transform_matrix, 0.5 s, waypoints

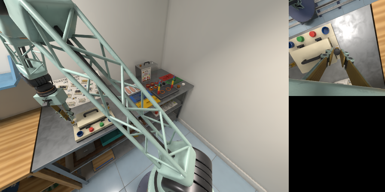R 748 368 154, 0 0 -100, 48 87 0, 29. Base. Camera 49 161 743, 63 -44 -64, -57 -82 0
matrix: -0.875 0.484 0.001 0.748 0.484 0.875 0.000 0.368 -0.001 0.001 -1.000 0.154; gripper: 0.029
base: 0.000 0.000 0.000

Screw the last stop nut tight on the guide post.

matrix: -0.243 0.970 -0.001 0.749 0.970 0.243 -0.002 0.369 -0.002 -0.001 -1.000 0.154; gripper: 0.023
